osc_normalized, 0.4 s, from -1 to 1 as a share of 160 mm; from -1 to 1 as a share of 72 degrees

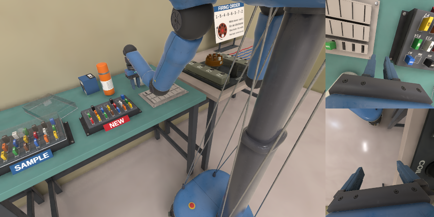R 211 -554 48, 0 0 -100, 97 24 0, 94. L 595 199 97, 0 1 -100, 1 100 1, 25. Base. Camera -300 568 614, 68 -42 -60, -56 -82 -6

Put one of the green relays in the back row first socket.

[0.000, 0.000, 0.000, 0.000, 0.000, 0.000, -1.00, 0.010, -0.561, -0.001, -0.003, -0.002, -0.007, 0.47, 0.000, 0.000, 0.000]
